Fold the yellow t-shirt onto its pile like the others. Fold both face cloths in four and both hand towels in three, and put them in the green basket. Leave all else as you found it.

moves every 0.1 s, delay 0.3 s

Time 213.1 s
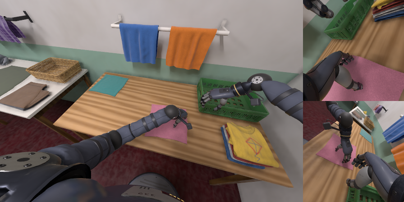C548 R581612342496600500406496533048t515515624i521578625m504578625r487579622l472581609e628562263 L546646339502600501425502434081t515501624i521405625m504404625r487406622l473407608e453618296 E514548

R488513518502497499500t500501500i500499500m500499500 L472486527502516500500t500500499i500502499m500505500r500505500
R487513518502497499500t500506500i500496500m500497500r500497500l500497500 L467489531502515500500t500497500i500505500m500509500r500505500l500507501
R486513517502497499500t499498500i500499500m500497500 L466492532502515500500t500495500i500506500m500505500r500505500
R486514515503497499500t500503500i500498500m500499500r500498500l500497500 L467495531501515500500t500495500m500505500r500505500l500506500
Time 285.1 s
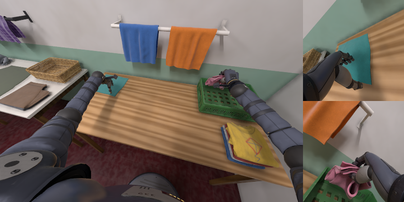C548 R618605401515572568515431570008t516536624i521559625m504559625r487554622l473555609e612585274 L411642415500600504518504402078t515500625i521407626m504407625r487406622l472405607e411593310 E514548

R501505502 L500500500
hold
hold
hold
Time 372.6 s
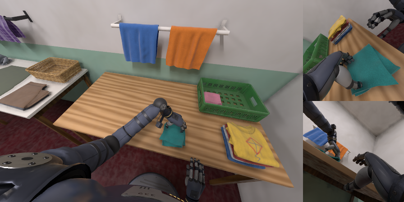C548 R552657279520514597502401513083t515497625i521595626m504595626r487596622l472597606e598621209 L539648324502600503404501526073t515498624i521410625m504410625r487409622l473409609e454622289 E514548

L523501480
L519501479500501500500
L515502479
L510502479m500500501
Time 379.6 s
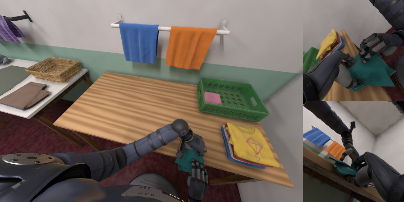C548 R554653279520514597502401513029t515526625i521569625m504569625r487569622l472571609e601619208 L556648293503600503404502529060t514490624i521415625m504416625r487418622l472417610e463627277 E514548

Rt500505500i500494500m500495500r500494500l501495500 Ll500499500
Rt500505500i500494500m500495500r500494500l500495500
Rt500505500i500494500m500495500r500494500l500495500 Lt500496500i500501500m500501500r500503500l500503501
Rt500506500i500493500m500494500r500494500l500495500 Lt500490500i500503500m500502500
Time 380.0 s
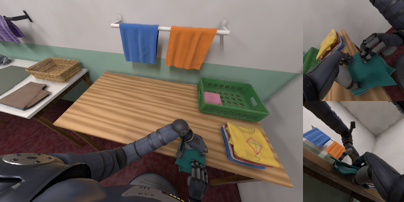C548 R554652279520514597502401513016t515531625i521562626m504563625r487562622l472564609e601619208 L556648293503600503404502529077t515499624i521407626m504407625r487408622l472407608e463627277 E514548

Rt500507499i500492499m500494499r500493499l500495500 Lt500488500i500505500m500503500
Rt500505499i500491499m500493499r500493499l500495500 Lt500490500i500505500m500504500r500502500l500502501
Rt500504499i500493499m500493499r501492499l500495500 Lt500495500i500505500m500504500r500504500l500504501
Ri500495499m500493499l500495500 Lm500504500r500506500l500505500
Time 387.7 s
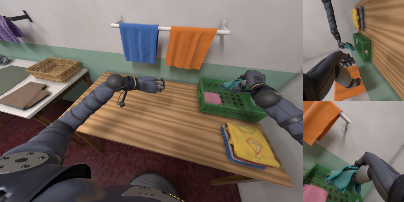C548 R628587374521570568521429567006t514530626i521550625m504552626r488548621l472549609e631577247 L504587360537544582409500541052t515487624i521420625m504419625r488419622l472417609e404600299 E514548

R535501527499501500500 L504497508505501498500
R535502527499501500500 L504498507505501498500
R534502526499501500500 L504498506505501498500
R526501520 L503499504503501499500
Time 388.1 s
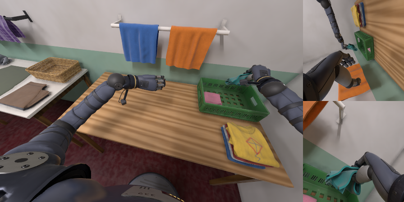C548 R644587386522571567522430568006t514530626i521550625m504552626r488548621l472549609e628573258 L505586364540537584410500543052t515487624i521420625m504419625r488419622l472417609e405601299 E514548

R517499513 L502499502502501499500
R508499506
hold
R500501500500501500500 L500500500
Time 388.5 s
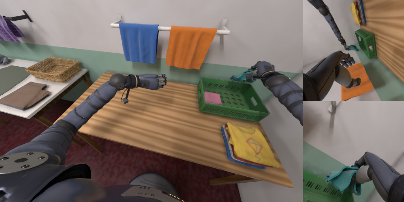C548 R655587396522572566522430568006t514530626i521550625m504552626r488548621l472549609e623566269 L507585366542531585410500544052t515487624i521420625m504419625r488419622l472417609e406601299 E514548

R500501500
hold
hold
hold
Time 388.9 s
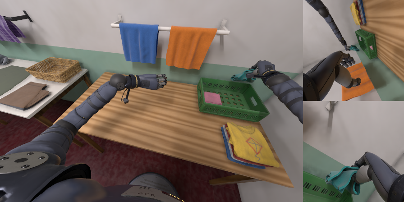C548 R656587396522572566523430568006t514530626i521550625m504552626r488548621l472549609e623566270 L507585367542531585410500544052t515487624i521420625m504419625r488419622l472417609e406601299 E514548

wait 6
R500501500
R500505500e501501500 L500505500e501507499
R500511500e501508500 L500512500e501514499
R500518500e500517499 L500519500e500519499
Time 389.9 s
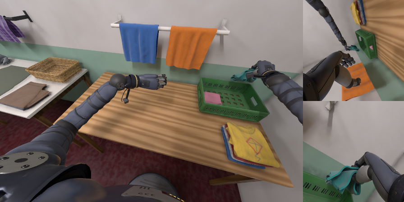C548 R656587396522572566523430568006t514530626i521550625m504552626r488548621l472549609e623566270 L507585367542531585410500544052t515487624i521420625m504419625r488419622l472417609e406601299 E514548

R500525500e499523500 L500524500e499522498
R500526500e499525500 L500526500e499523497
R500521499e500522500 L500522500e499521499
R499519499e500520500 L500520499e500520500
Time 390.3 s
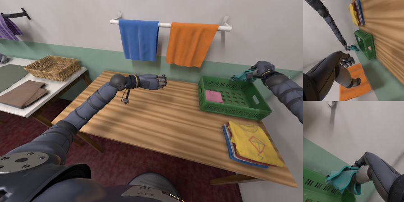C548 R656589396522572566523430568006t514530626i521550625m504552626r488548621l472549609e622566270 L507586366542531585410500544052t515487624i521420625m504419625r488419622l472417609e406602299 E514548

R500518500e500519500 L500518499e500520500
R500519500e500519500 L500518500e500520500
R499519500e500518500 L500519500e500519500
R500518500e500518500 L500518500e499519500
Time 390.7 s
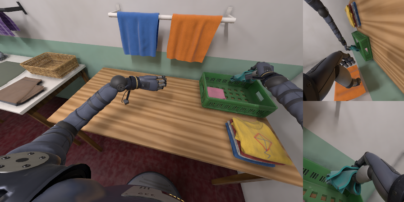C548 R656589396522572566523430568006t514530626i521550625m504552626r488548621l472549609e622567270 L507587366542531585410500544052t515487624i521420625m504419625r488419622l472417609e406602298 E514548

R500514499e501516500 L499515500e500518502
R500508500e502510499 L499508500e500513503
R500502500e501503500 L500502500
hold
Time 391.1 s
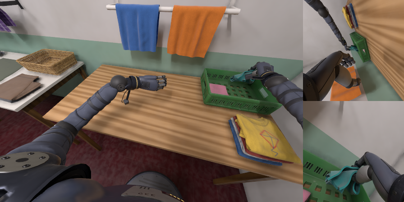C548 R656588396522572566523430568006t514530626i521550625m504552626r488548621l472549609e623566270 L507586366542531585410500544052t515487624i521420625m504419625r488419622l472417609e406602299 E514548

hold
hold
hold
hold
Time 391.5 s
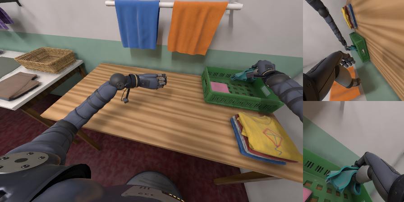C548 R656587396522572566523430568006t514530626i521550625m504552626r488548621l472549609e623565270 L507585367542531585410500544052t515487624i521420625m504419625r488419622l472417609e406601299 E514548

hold
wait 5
R503504501499499500500
R508508502499498500500
R513511502499498501500
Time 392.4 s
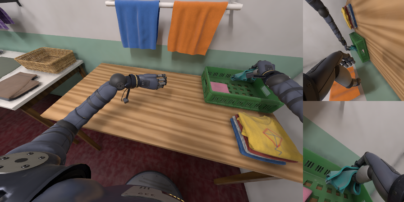C548 R656587396522572566523430568006t514530626i521550625m504552626r488548621l472549609e623565270 L507585367542531585410500544052t515487624i521420625m504419625r488419622l472417609e406601299 E514548

R515514501499497500500
R515513500500497500500
R511514499499497500500
R507516499498497500500
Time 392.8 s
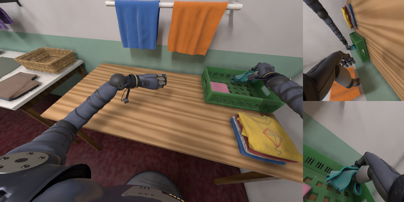C548 R661593397520573566521431570006t514530626i521550625m504552626r488548621l472549609e619560276 L507585367542531585410500544052t515487624i521420625m504419625r488419622l472417609e406601299 E514548

R503516499497498501500e475522521
R499515497495498501500e486515511
R500520490492498502500e499504502
R500514491494498502500e506497496
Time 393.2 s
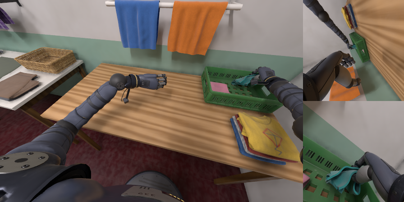C548 R664598397516574565517433572006t514530626i521550625m504552626r488548621l472549609e610564284 L507585367542531585410499544052t515487624i521420625m504419625r488419622l472417609e406602299 E514548

R501508493496499501500
R499505497
hold
hold
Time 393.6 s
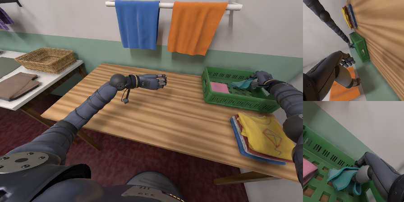C548 R664605394512580559517440578006t514530626i521550625m504552626r488548621l472549609e611564283 L507585367542531585410500544052t515487624i521420625m504419625r488419622l472417609e406602299 E514548

hold
hold
hold
hold
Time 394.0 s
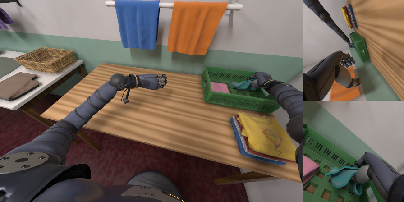C548 R664606393513580558517440578006t514530626i521550625m504552626r488548621l472549609e612564283 L507585367542531585410500544052t515487624i521420625m504419625r488419622l472417609e406602299 E514548

hold
hold
hold
hold
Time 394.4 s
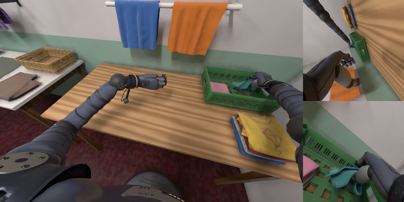C548 R664606393513580558517440578006t514530626i521550625m504552626r488548621l472549609e612564283 L507585367542531585410500544052t515487624i521420625m504419625r488419622l472417609e406602299 E514548

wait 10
R499502498499499500500
R498505496497499501500
R498507494495500501500
R497508493493500501500
R495509492493499502500
R494509493493499502500
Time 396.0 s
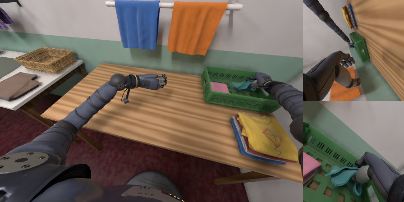C548 R663608392512583555517444581006t514530626i521550625m504552626r488548621l472549609e614562281 L507585367542531585410500544052t515487624i521420625m504419625r488419622l472417609e406602299 E514548

R494509493493499501500
R494508493492499501500
R494507493492499502500e501493500
R492507494493499502500
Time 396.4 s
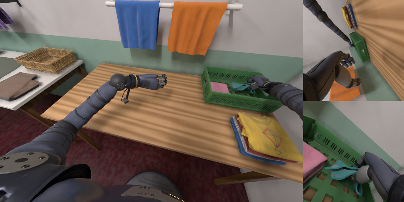C548 R660612388509588546517453587006t514529627i521550625m504551626r488548621l472549609e616557280 L507585367542531585410500544052t515487624i521420625m504419625r488419622l472417609e406602299 E514548

R494506495494499501500
R496503497496499501500
hold
R500500499499500500500
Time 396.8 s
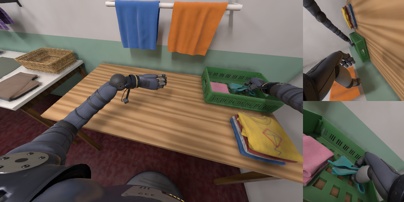C548 R658616385507593537517462591006t514529627i521550625m504551626r488548621l472549609e616554280 L507585367542531585410500544052t515487624i521420625m504419625r488419622l472417609e406602299 E514548

hold
hold
hold
hold
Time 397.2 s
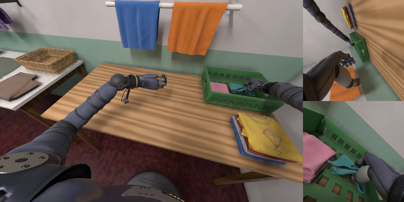C548 R657616385506593535516464592006t514529627i521550625m504551626r488548621l472549609e616554280 L507585367542531585410500544052t515487624i521420625m504419625r488419622l472417609e406602299 E514548

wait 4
R499500500499500500500
R499501500498500500500t501519495i500495498m500498499r500502500l500502500
R500501500497501501500t501513497i500501500m500502500r500506500l499505500e497503502
R500501499496501501500t501507498i500508501m500506500r500510500l500508500
R500501499t501510498i500506500m500503500r500506500l501506500
R499500499497500500500t501507497i500512500m500506499r500507500l501506500
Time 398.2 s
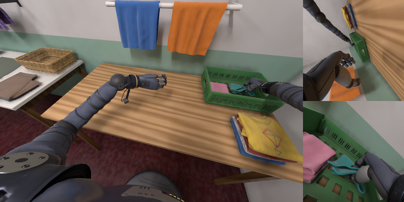C548 R657616385506594533517466593007t514529627i521550625m504552626r488549621l472550609e615554281 L507585367542531585410500544052t515487624i521420625m504419625r488419622l472417609e406602299 E514548

R499501498496501501500t501508497i500506497m500503499r500502500
R500499499497501501500t501503497i499508496m500506499r500505500l500506500
R500499498497501500500t500500498i499507497m500505500r500504500l500506500
R500500498497501500500t500495499i500509499m500508500r500507500l500507500
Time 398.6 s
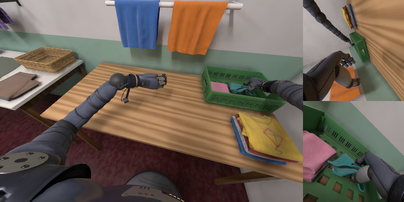C548 R657616384506596529518471594011t515534625i521560626m504559625r488558621l473558609e614554283 L507584367542531585410500544052t515487624i521420625m504419625r488419622l472417609e406601300 E514548

R500499498497501501500t500491500i500506502m500510500r500508500l500508500
R500500498497501501500t500489500i500502502m500507500r500507500l500507500
R500500498497501501500t500490501i500502502m500505500r500507500l500508500
R500499497497501501500r500505500
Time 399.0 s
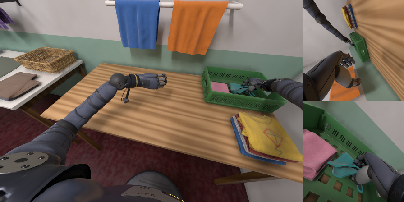C548 R657616383505597524520475595021t515532623i521570623m504567625r488564621l473566609e613553283 L507584367542531585410500544052t515487624i521420625m504419625r488419622l472417609e406601300 E514548

R500499496497501500500t500494501i500505500m500504500r500506500l500506500
R500498496497501500500r500505500l500505500
R499498496497501501500t500496500i500504500m500503500r500504500
R499497496497500501500t500497500i500503500m500503500r500503500l500503500
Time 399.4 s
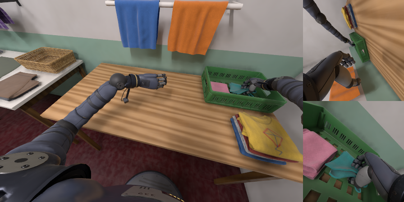C548 R657616382504598520522480596037t515521624i521573625m504573625r488573621l473575609e613552284 L507584367542531585410500544052t515487624i521420625m504419625r488419622l472417609e406601299 E514548

R499498496497500501500t500497500r500503500
R499498496497501501500r500502500l500502500
R499498495497501501500t500498500i500502500m500501500
R499498495i500501500l500501500
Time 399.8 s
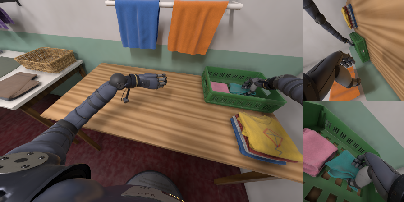C548 R657615380504599515522485596046t515516624i521578625m504578625r488578621l473580609e613551283 L507584367542531585410500544052t515487624i521420625m504419625r488419622l472417609e406601299 E514548

R499498495498500500500i500502500m500501500r500501500l500501500e506496496
R499498494497500501500t500499500i500501500e505498496
R499498494497501501500m500501500r500501500l500501500e504496498
R499498496e503495498
